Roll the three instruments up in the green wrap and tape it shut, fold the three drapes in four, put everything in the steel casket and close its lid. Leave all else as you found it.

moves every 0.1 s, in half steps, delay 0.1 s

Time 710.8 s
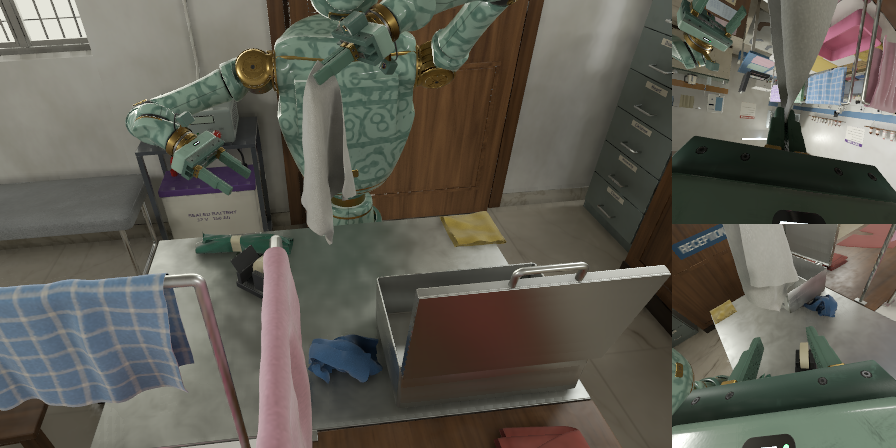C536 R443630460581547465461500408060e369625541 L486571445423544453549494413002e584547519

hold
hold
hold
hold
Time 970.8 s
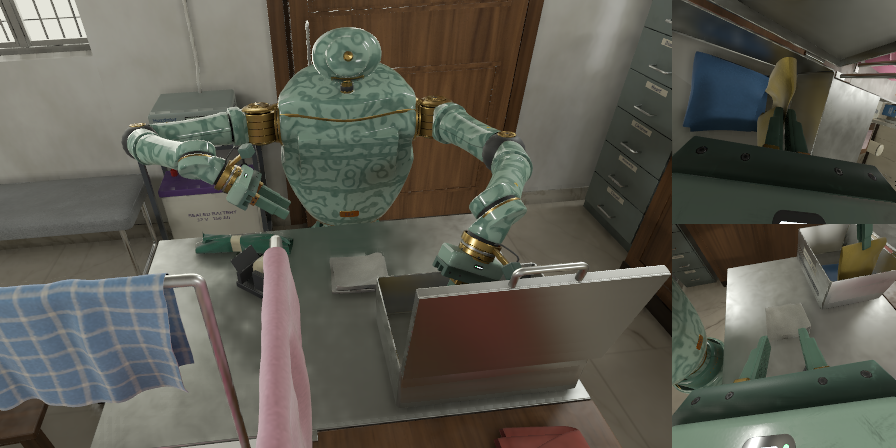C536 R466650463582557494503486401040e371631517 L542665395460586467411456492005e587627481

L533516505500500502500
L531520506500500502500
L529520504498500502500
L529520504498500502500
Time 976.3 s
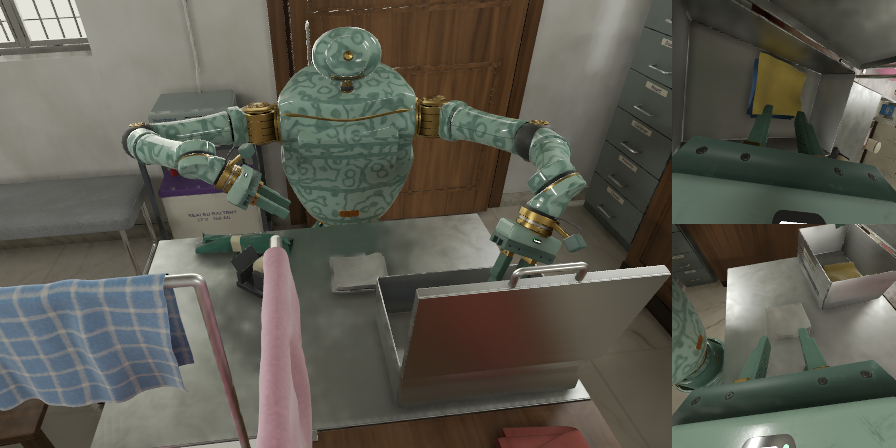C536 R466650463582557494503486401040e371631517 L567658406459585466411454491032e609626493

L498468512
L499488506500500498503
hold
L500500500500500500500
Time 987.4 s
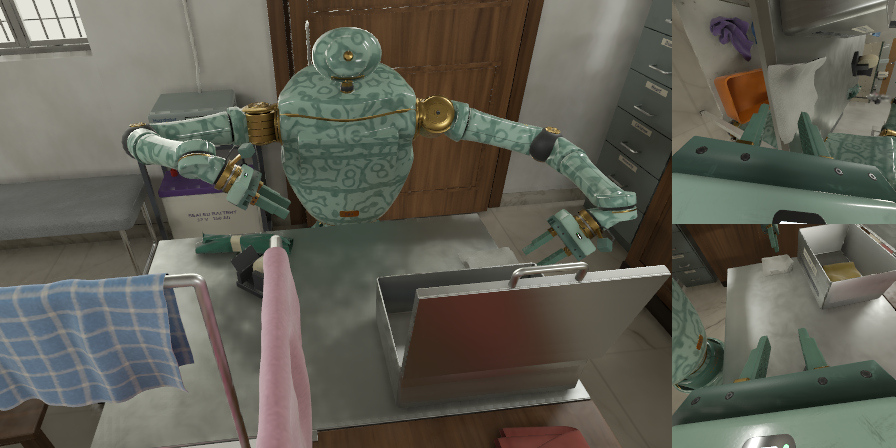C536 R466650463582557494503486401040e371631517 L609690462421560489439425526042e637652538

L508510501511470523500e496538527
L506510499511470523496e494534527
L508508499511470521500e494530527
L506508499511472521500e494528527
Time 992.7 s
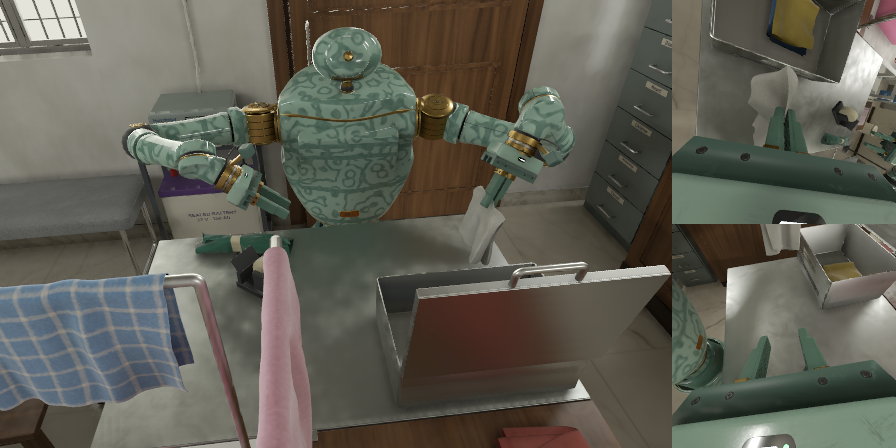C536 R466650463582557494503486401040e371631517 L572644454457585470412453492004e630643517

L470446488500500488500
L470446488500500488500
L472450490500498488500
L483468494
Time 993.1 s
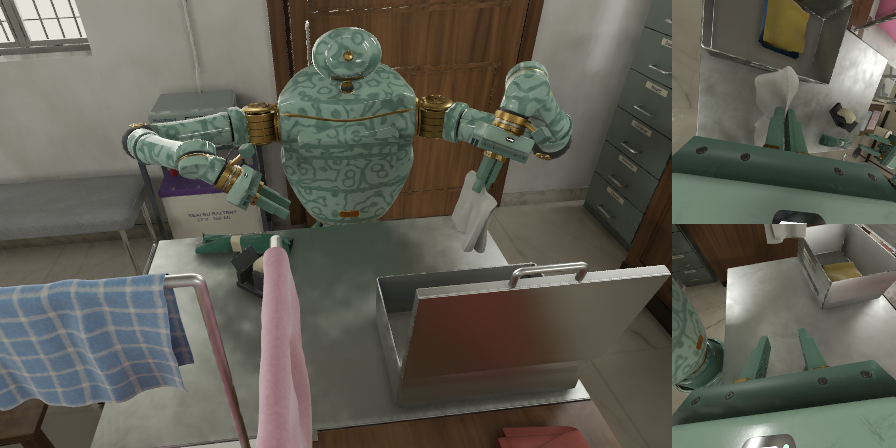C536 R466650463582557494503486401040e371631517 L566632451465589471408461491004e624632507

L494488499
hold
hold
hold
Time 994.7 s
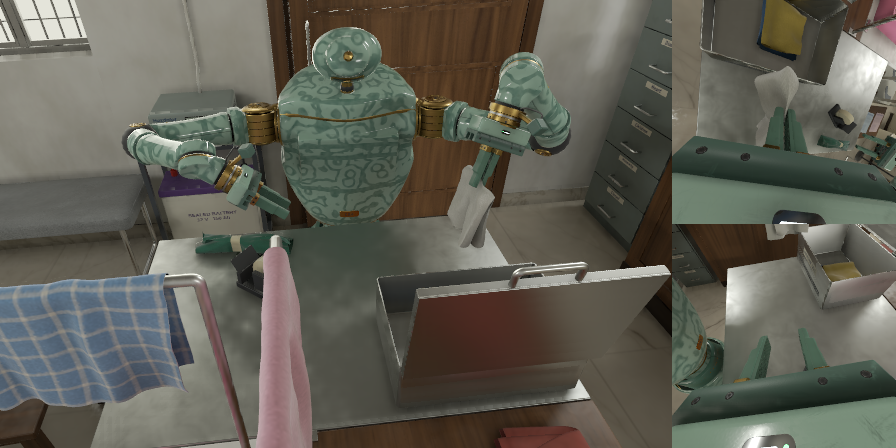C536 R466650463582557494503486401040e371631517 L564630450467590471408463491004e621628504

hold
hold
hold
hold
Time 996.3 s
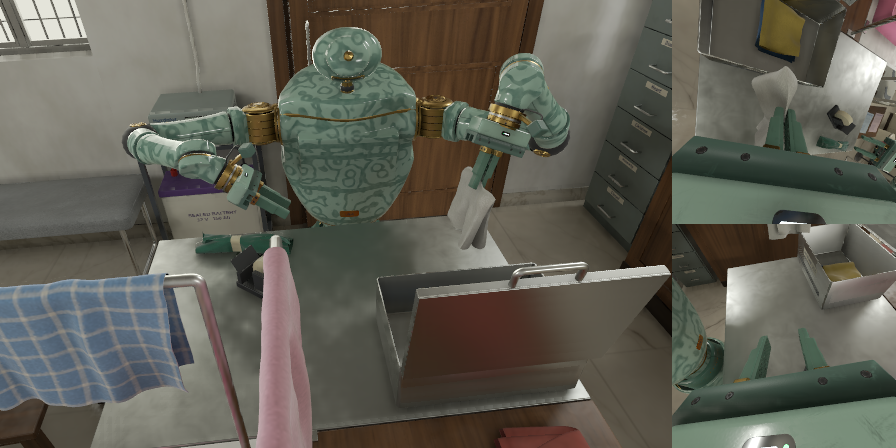C536 R466650463582557494503486401040e371631517 L564629448467590471408463491004e620628503

L476500445
L478498445
L478498445
L476500443
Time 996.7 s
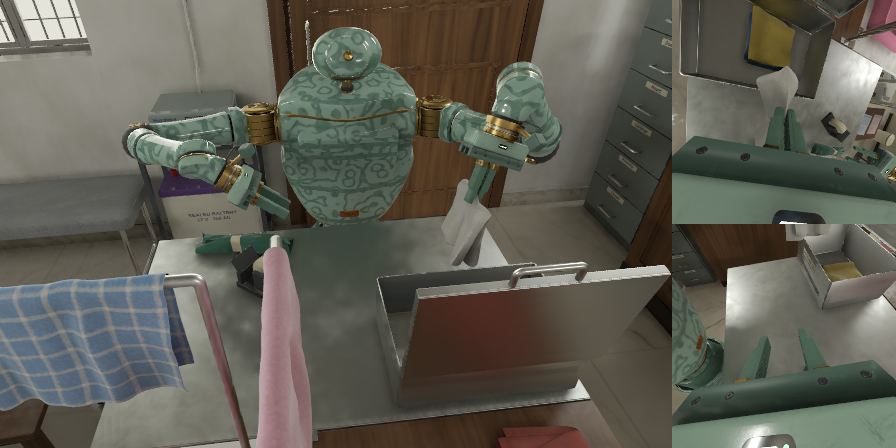C536 R466650463582557494503486401040e371631517 L558630434466590472408463491004e611628494

L476500445
L478500449e449502469
L479502451
L477504451498500502500
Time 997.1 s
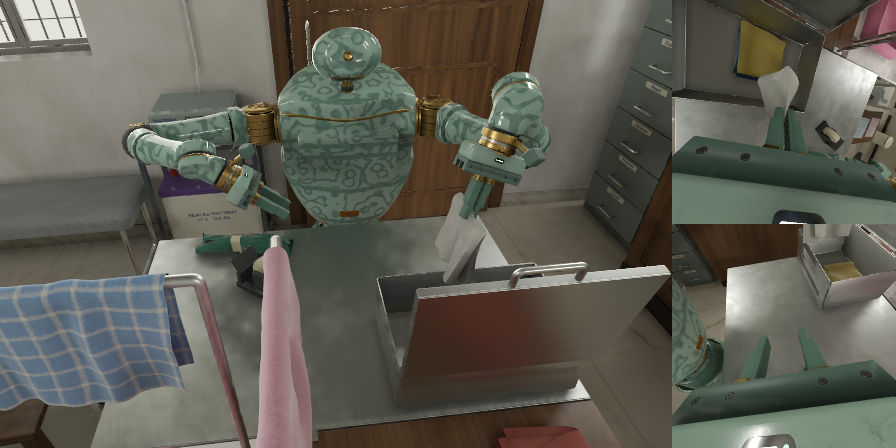C536 R466650463582557494503486401040e371631517 L553630423466590472408463491004e600627487

L477504453
L477506453
L477504453
L477504453
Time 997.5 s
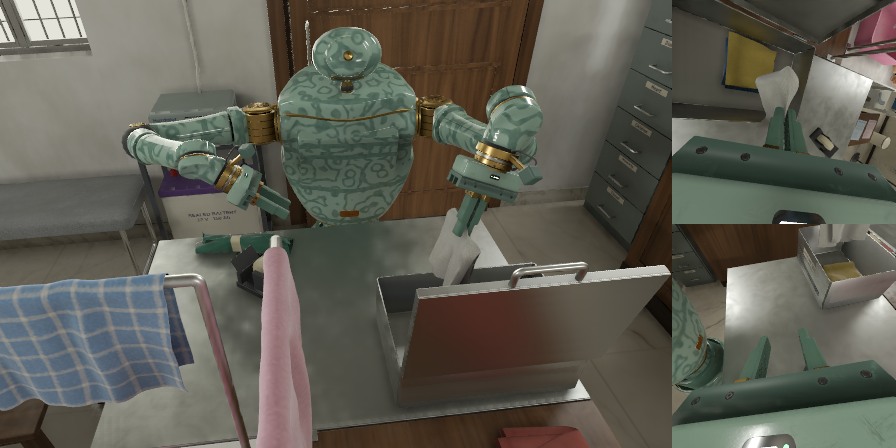C536 R466650463582557494503486401040e371631517 L548632412465590472408462492004e589626482

L477506455
L474516463496498503500
L472526472
L472534476499500504500
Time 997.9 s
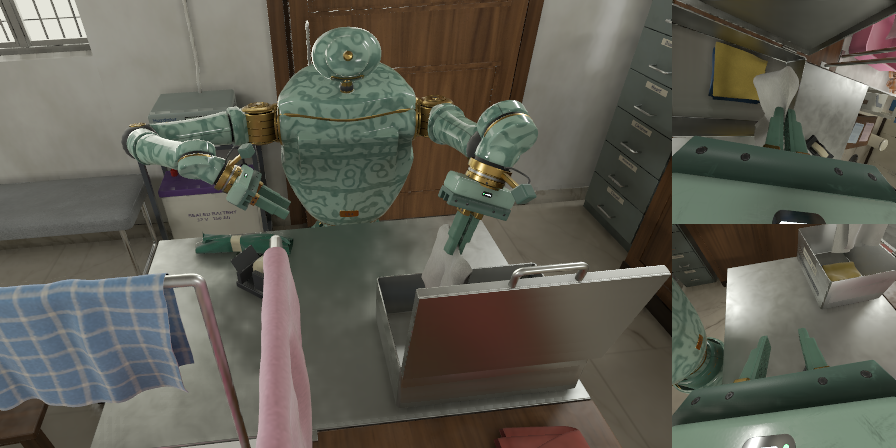C536 R466650463582557494503486401040e371631517 L542635403465589471408461491004e578623479

L472532476499500504500
L472532476
L473532480498500502500
L480526485
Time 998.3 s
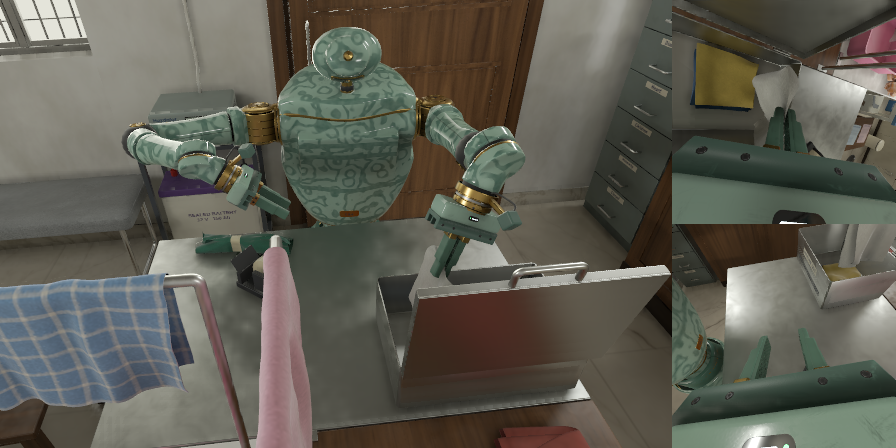C536 R466650463582557494503486401040e371631517 L536643398463588471409459492004e571624478

L489522492
L491518495
L491518495
L489520495
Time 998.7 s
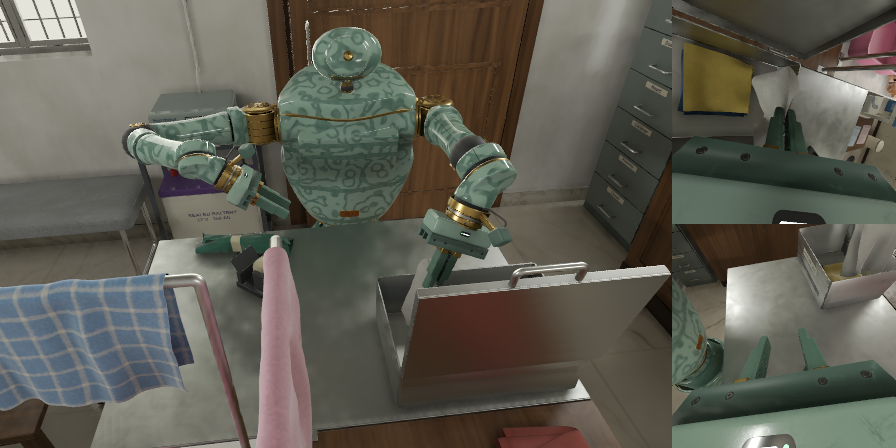C536 R466650463582557494503486401040e371631517 L533648395462588471410458492004e568626477

L491520495
L491520495
L491520495
L491518495
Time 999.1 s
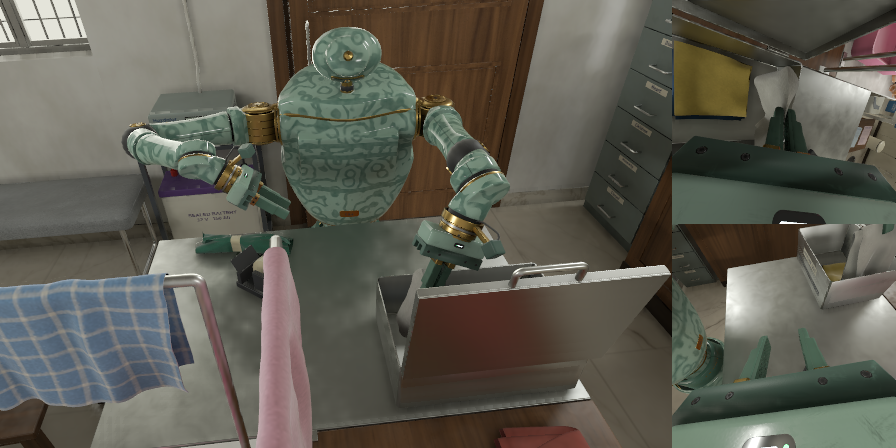C536 R466650463582557494503486401040e371631517 L531653394462588471410458492004e567628477

L492518497
L494510499
hold
hold
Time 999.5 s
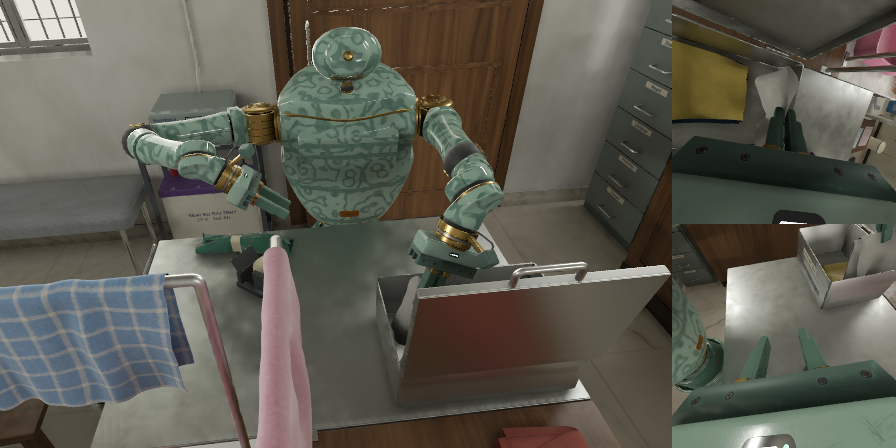C536 R466650463582557494503486401040e371631517 L529656393462588471410458492004e565630477

hold
hold
hold
hold
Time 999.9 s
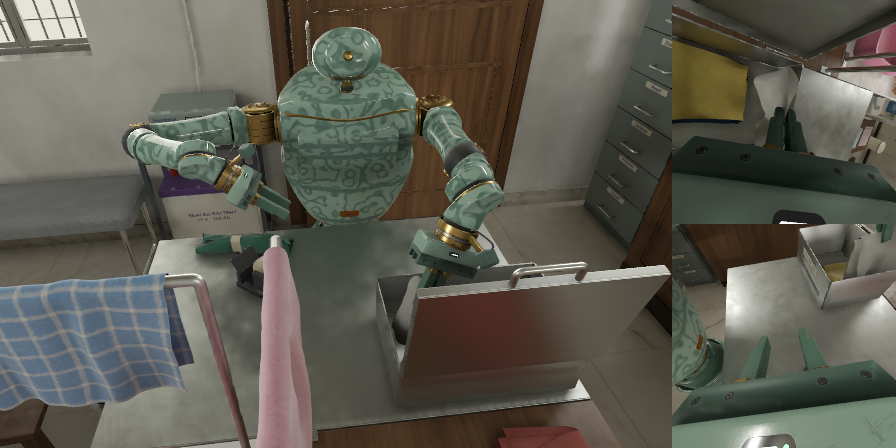C536 R466650463582557494503486401040e371631517 L529656393462588471410458492004e565630477

hold
hold
hold
hold
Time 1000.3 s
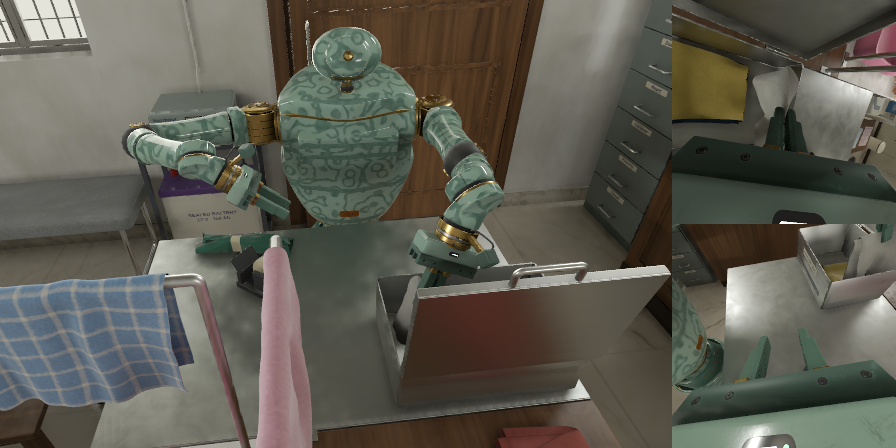C536 R466650463582557494503486401040e371631517 L529656393462588471410458492004e565630477

hold
hold
hold
hold
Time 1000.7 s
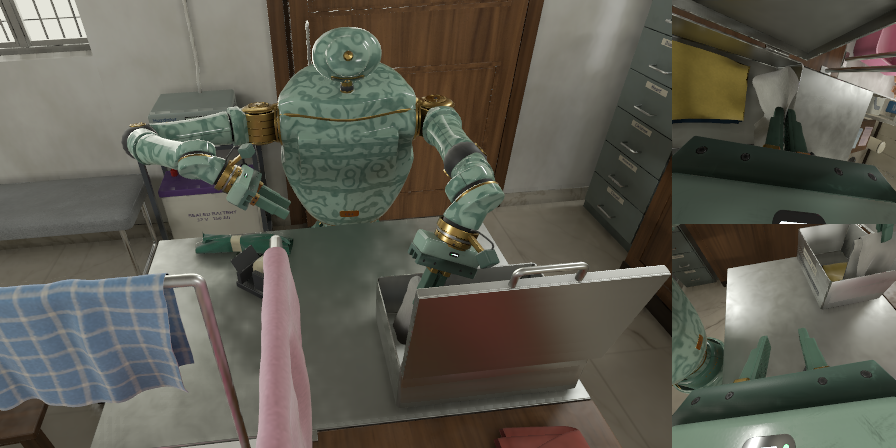C536 R466650463582557494503486401040e371631517 L529656393462588471410458492004e565630477

hold
hold
hold
hold
hold
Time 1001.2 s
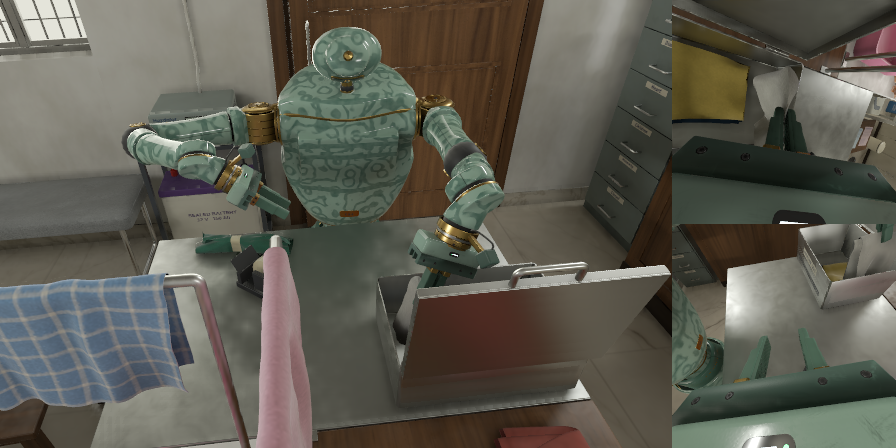C536 R466650463582557494503486401040e371631517 L529656393462588471410458492004e565630477

hold
hold
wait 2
L506506501
L512514500
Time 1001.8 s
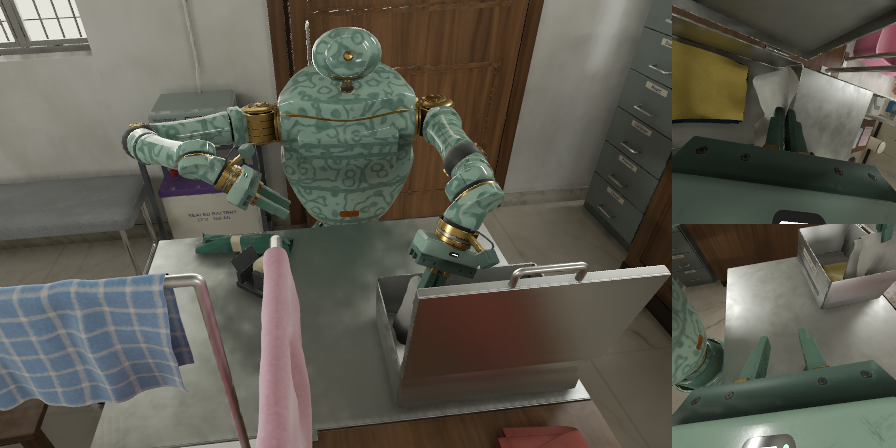C536 R466650463582557494503486401040e371631517 L529656393462588471410458492004e565630477

L516516500
L516514502500498502500
L523512503
L529508504500500502500
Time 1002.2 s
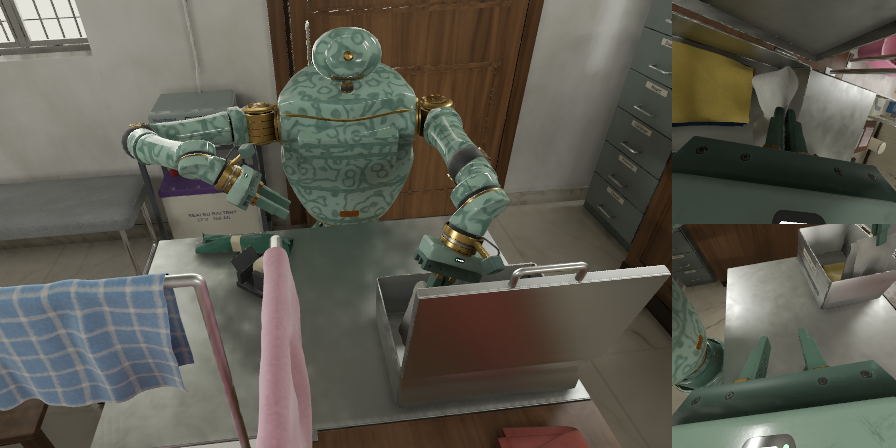C536 R466650463582557494503486401040e371631517 L532659393462588471410458491004e568633477

L529504504
L529504504500500502500
L529506504498500502500
L533510505498500502500
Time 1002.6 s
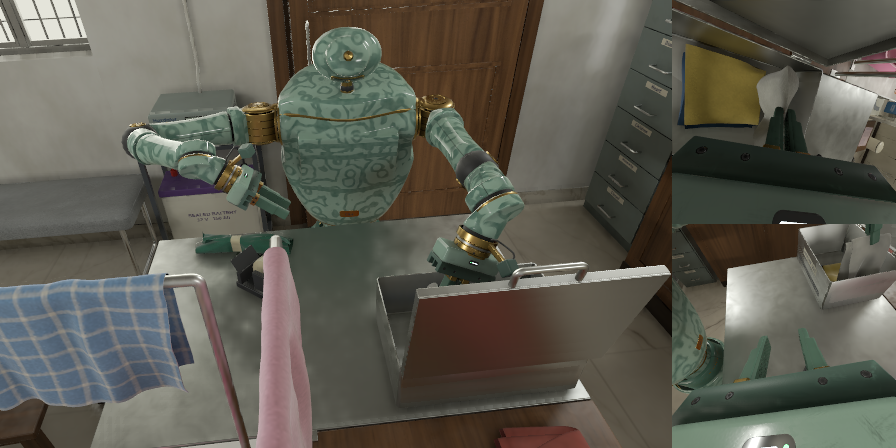C536 R466650463582557494503486401040e371631517 L539661394461587471410456491004e573636477

L533512505500500502500
L531512504500500502500
L529516504500500502500
L529520504500500502500
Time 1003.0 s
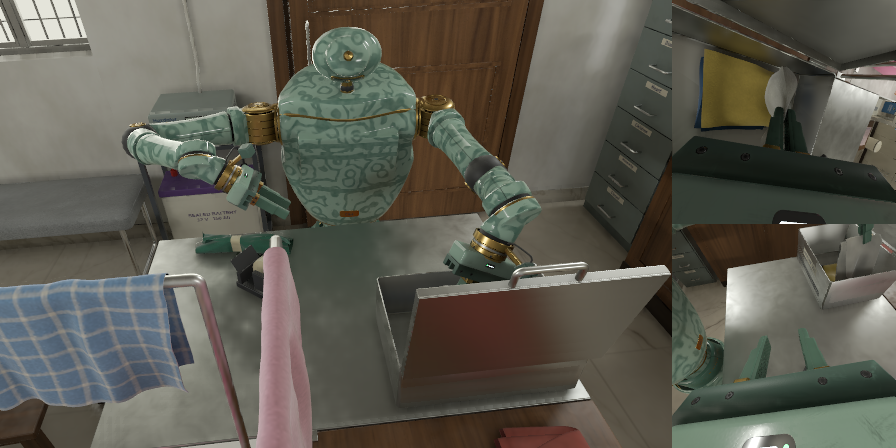C536 R466650463582557494503486401040e371631517 L545663394459586470411455491004e579639478

L531522504500500502500
L529524506500500502500
L527524504498500502500
L525524504498500502500
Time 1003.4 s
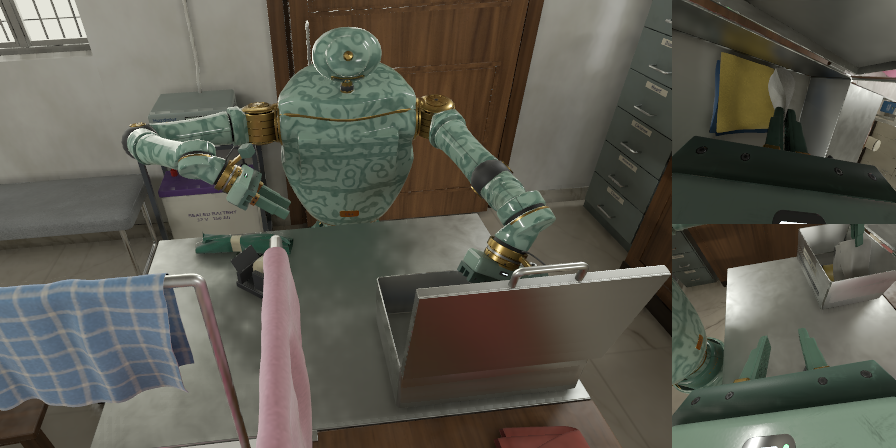C536 R466650463582557494503486401040e371631517 L552669395458586470412453491004e584643480

L525526504500500502500
L523526503501500504500
L521524503
L519524503
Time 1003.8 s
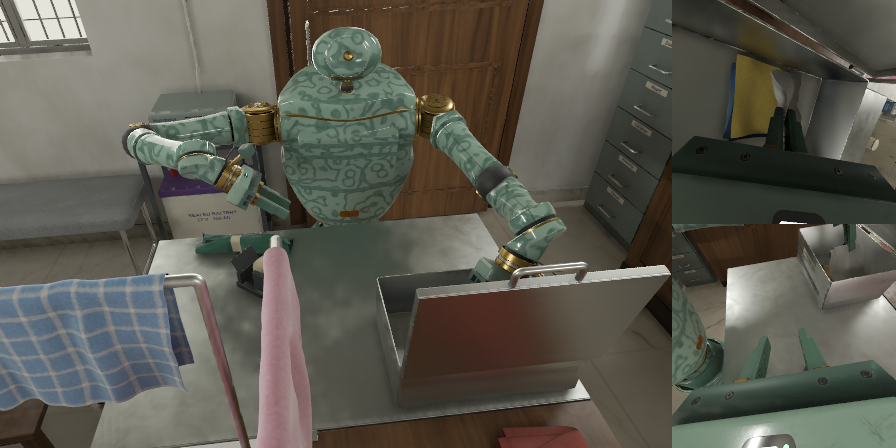C536 R466650463582557494503486401040e371631517 L557674396456584470413451491004e587648482

L517524504500500502500
L514522502
L510514503
L504502501498500500500
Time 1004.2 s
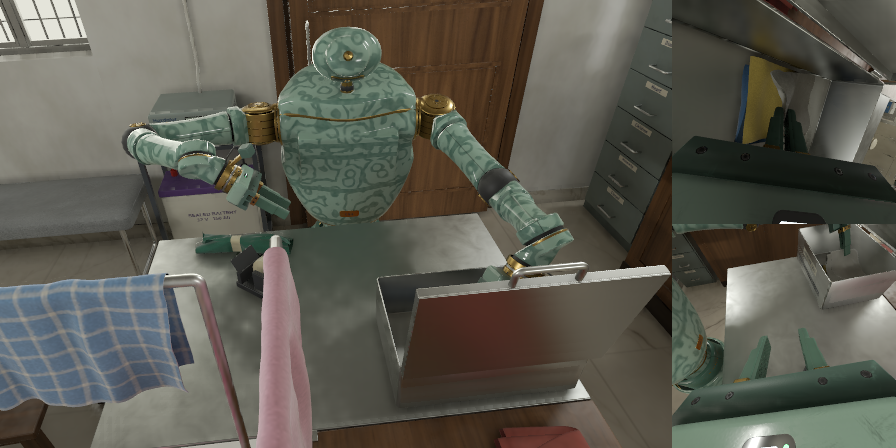C536 R466650463582557494503486401040e371631517 L561680396454584470414450491004e589651483

hold
hold
L500500502
L502504502
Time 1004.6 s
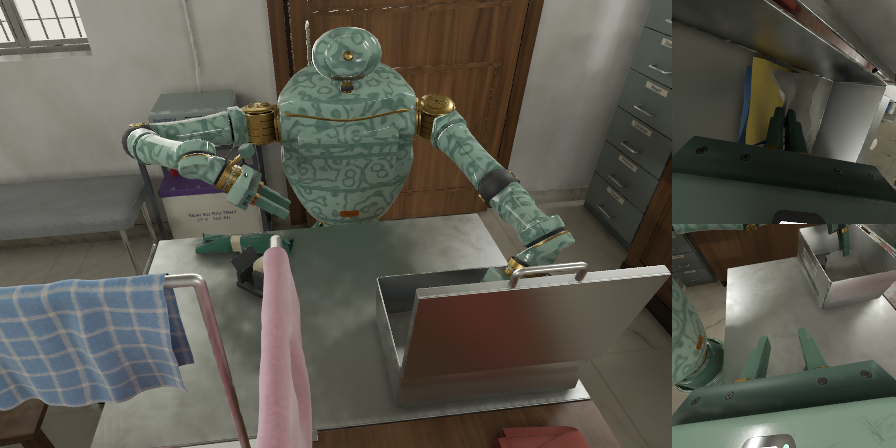C536 R466650463582557494503486401040e371631517 L562680396454584469414450492004e590651483

L504506501
L504508501
L504508501
L506510501
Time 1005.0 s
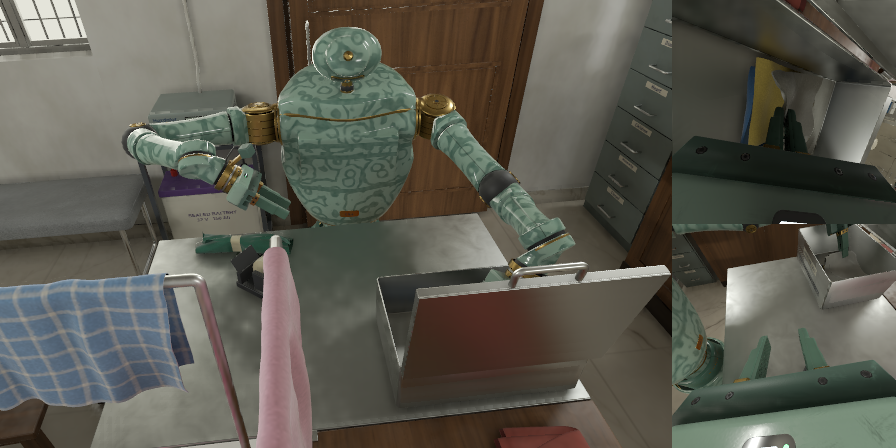C536 R466650463582557494503486401040e371631517 L562682396454584469414450492004e590652483

L506510501
L504508501
L505508503
L505506503
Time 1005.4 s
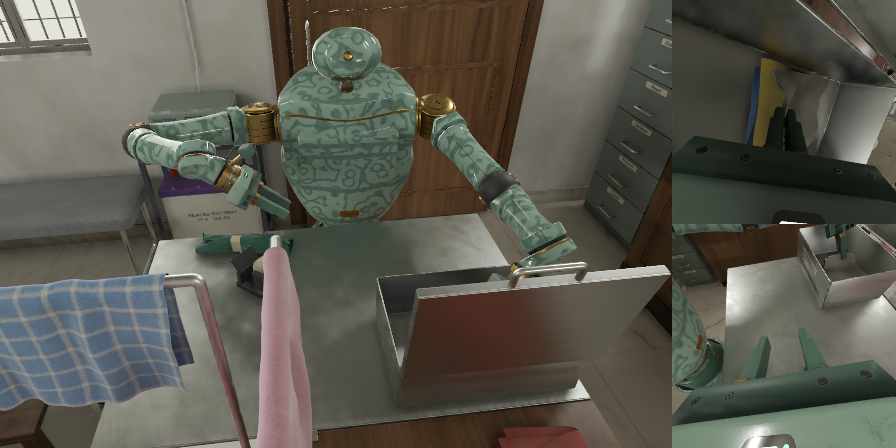C536 R466650463582557494503486401040e371631517 L563684396454584469414450492004e590653484

hold
L500500500
hold
hold
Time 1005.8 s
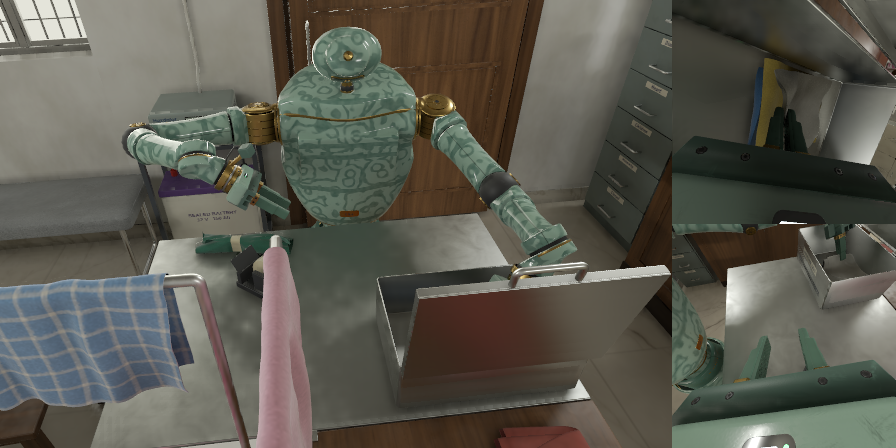C536 R466650463582557494503486401040e371631517 L564685396454584469414450492004e591654484

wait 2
L502502502
L504506501502500498500
L506508501
L504506501500502498510
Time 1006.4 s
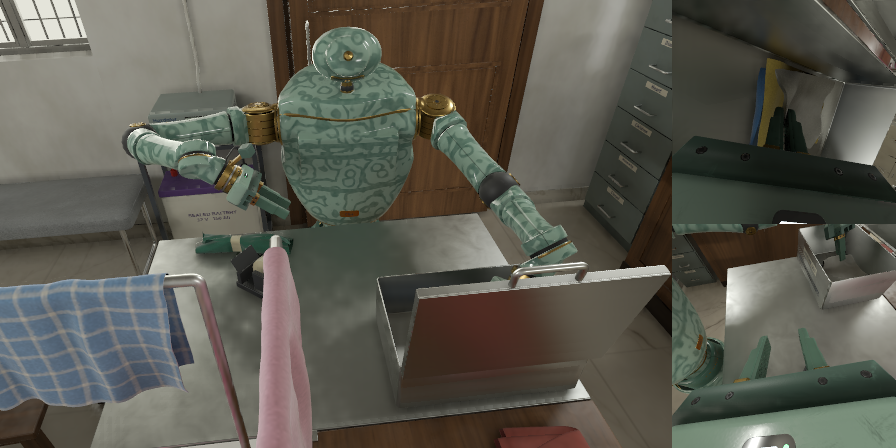C536 R466650463582557494503486401040e371631517 L564686396455584470413451491004e590654484

L504504501500500498504
L502500502500500498508
hold
hold
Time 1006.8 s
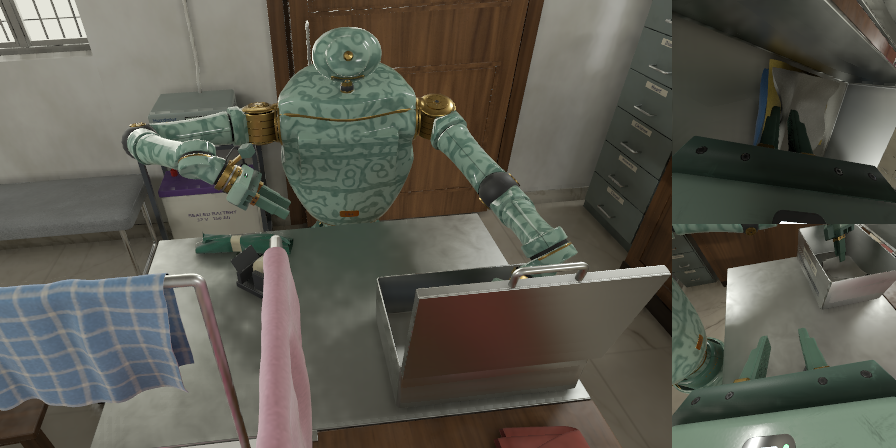C536 R466650463582557494503486401040e371631517 L565687396456585470413452492012e590654484

hold
L500498502500500500506
hold
L502498502
L506494501
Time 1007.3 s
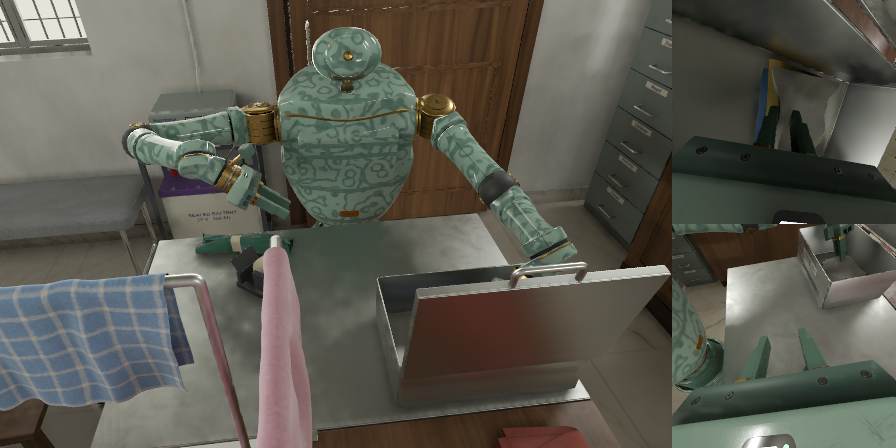C536 R466650463582557494503486401040e371631517 L565687396456585470413452492018e590654484

L510490503
L511488505
L511486505500500500503
L508480503
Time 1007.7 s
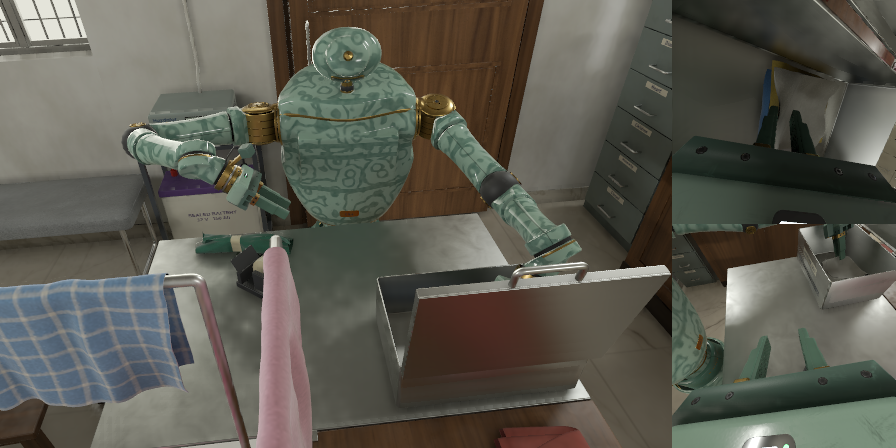C536 R466650463582557494503486401040e371631517 L567686397456585470413452492018e591653484

L509476505
L509474505
L507474505500500500504
L503464510
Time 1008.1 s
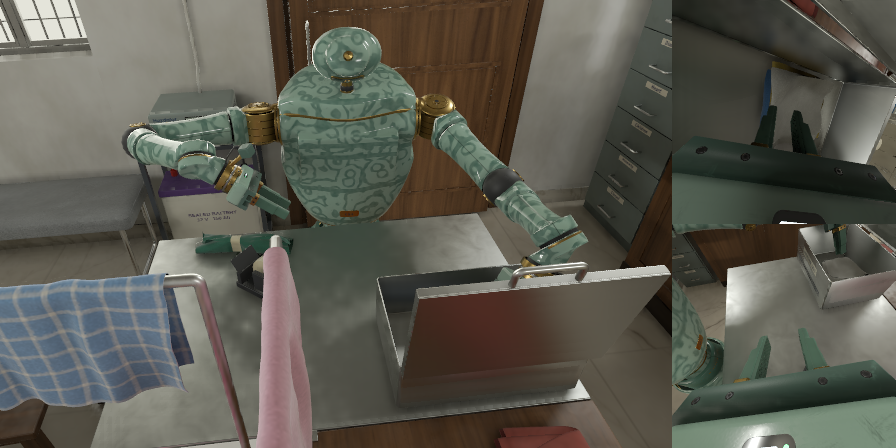C536 R466650463582557494503486401040e371631517 L569682397456585470413452492021e592651484

L500454512500500500503
L498448512
L498448514
L495450519
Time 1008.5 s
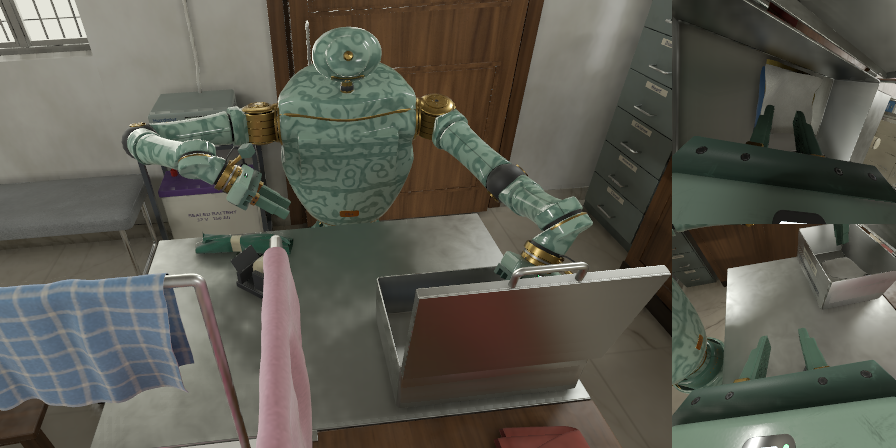C536 R466650463582557494503486401040e371631517 L569672399456585470413452492028e594648485

L489450524500500498505
L485450524502500498500
L485448524502500498503
L486448526
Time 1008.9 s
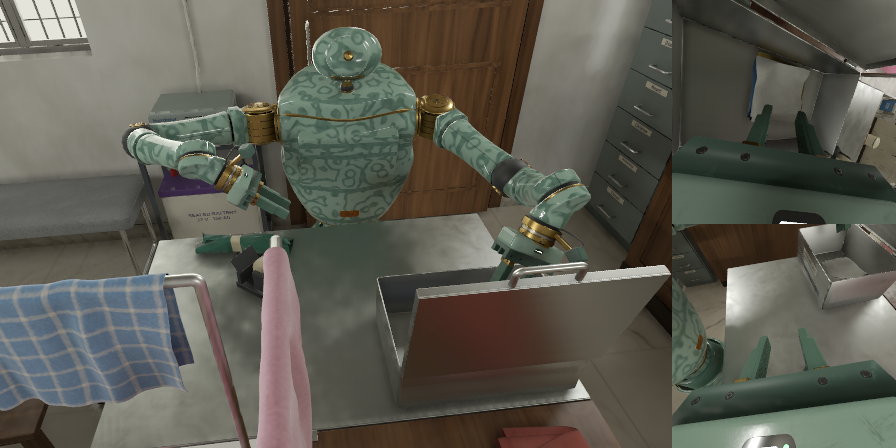C536 R466650463582557494503486401040e371631517 L567661404457585470412453491033e597645485

L488452526502500498500
L492470515
hold
hold
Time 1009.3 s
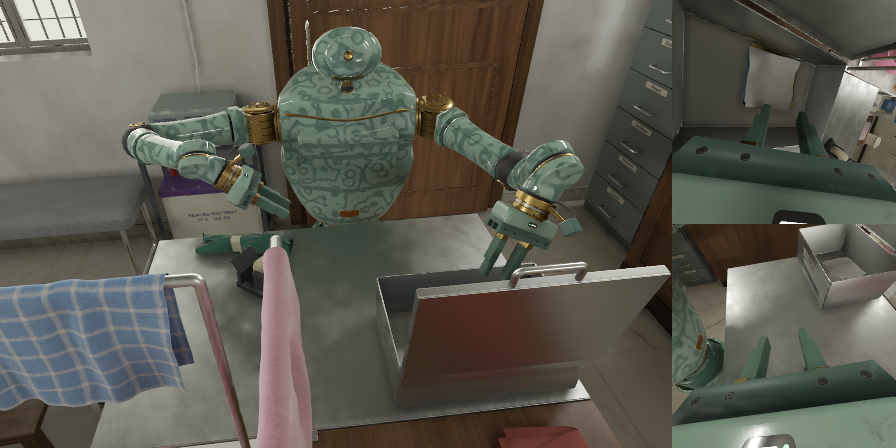C536 R466650463582557494503486401040e371631517 L565652408459586470411455491036e599641486

L500498502
R494498503 L497496505498504500503
R472498502497502508500 L479494521494514499500
R446500502496504517500 L459492538489526495500
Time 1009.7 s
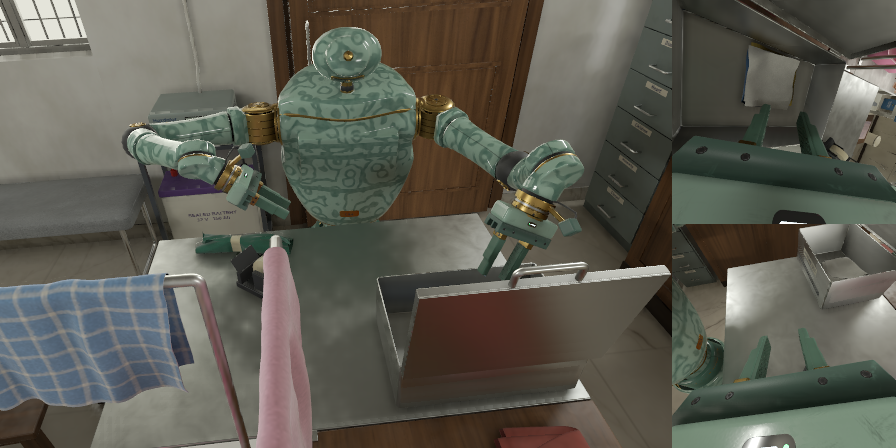C536 R466650463582557494503486401040e371631517 L565652408459586471411454491038e599641486

R434498504497504519500 L450492546487532496500
R434498502495504519500 L446492548487532496505
R434500502495504519500 L448492548490532497500
R434498502497504519500 L450490548490534497503
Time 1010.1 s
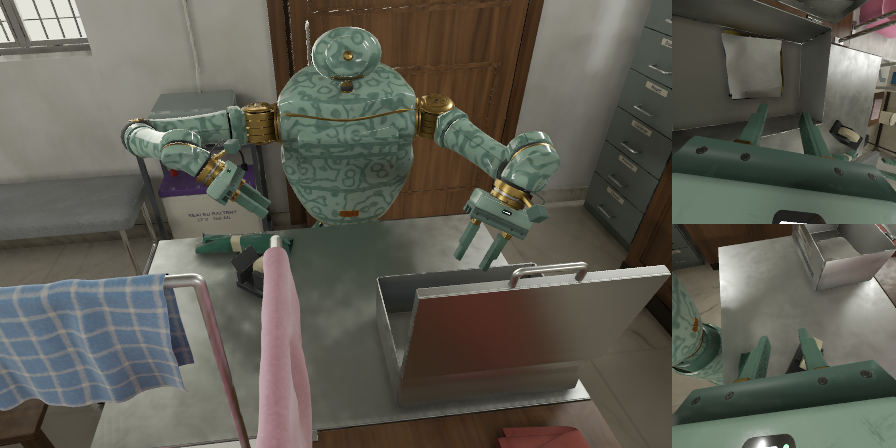C536 R455650463575565491502484401040e368630523 L556651416455585472411457512044e601645488

R432498502497504521500 L448490548489534495500
R432498502495502521500 L446492548489534495503
R432498502495502519500 L446492548488534498500
R434500502497504519500 L446492548488532498500
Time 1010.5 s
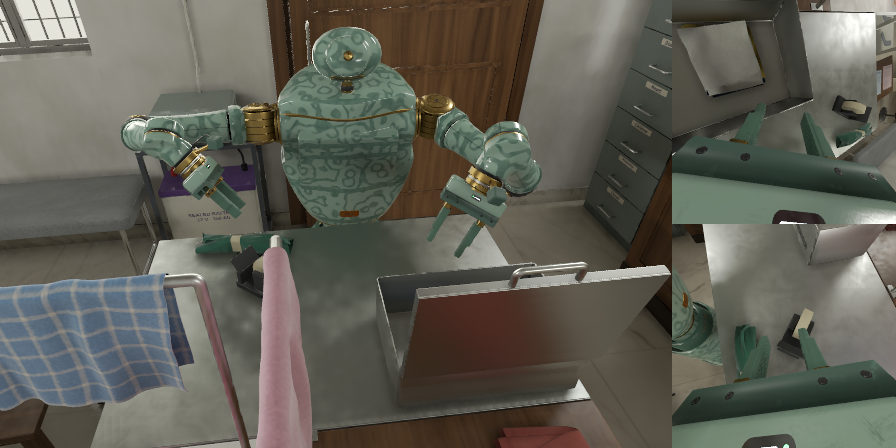C536 R438649464563576486502480402040e366630529 L543649427451584476416463540050e601647488

R442500502496504517500 L440498547490530497500
R448498502498502512500 L432504544492528497504e474514488
R450500501497502510500 L428508545492526497500e467518485
R452502501497502510500 L426508545492526497500e466516487
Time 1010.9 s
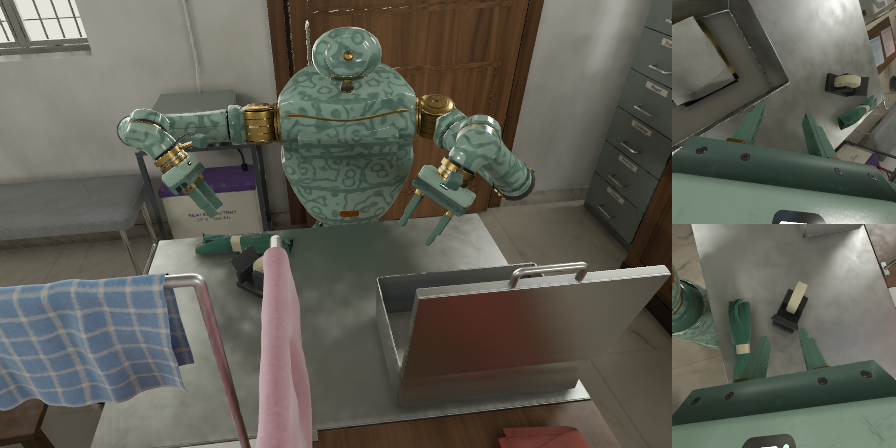C536 R425649464554582483502478402040e365631533 L530648437448583480427469561054e598649487

R452500501497502508500 L428506545490526497500e464512487
R452498503499502508500 L428506545490526497504e460510486
R452500503499502510500 L428508545492526497500e458510486
R452500501497502510500 L428508545492526497500e454510487
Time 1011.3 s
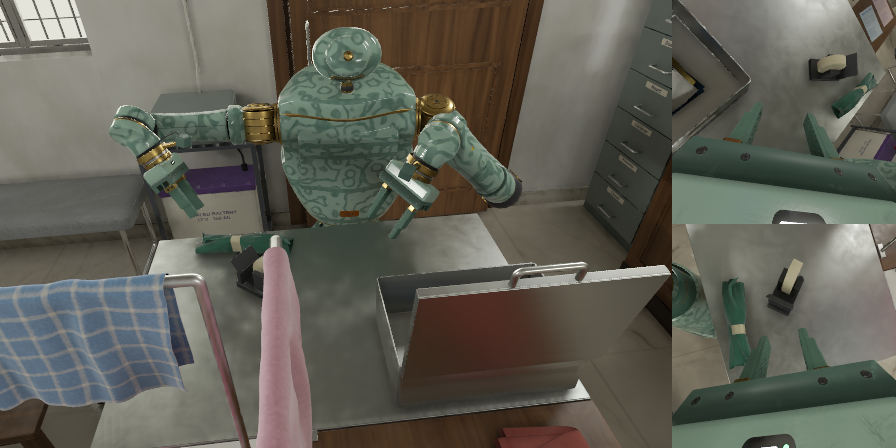C536 R416650464549585480502477403040e364631537 L516650446447583484438475574058e590652483

R452500501497502508500 L428508547490526497500e450510487
R450500501497502508500 L428508547490526497504e448508487
R452500501497502510500 L428508545492526497500e446506490
R452500501497502510500 L428506545492526497500e442506490
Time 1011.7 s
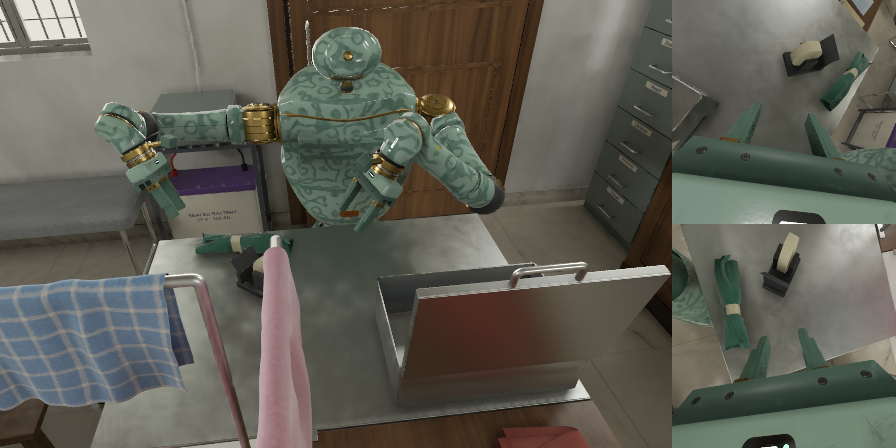C536 R403650464542588478502475403040e364632539 L498652457446583489456483588062e579654481

R452498503499502510500 L428508545490526497500
R454498503499502508500 L428510545490526497503
R472498500 L429520543492520499500
R492500501 L427532541494514499500e436528507
